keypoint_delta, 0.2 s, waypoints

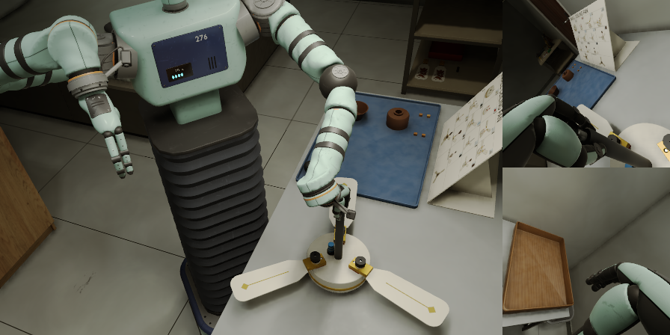R -282 528 638, 0 100 0, 38 0 -93, 81, tips 13 -10 103, 18 89 104, 3 90 105. L 134 898 792, 1 100 0, -50 0 -86, 13, tips 16 -27 104, 17 -54 105, 3 -51 105. Base. Camera 1938, -6 67 74, 100 10 0

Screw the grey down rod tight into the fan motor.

R501500500 L501503500503499515496499487t499473488i500518493m501508496 B500500500
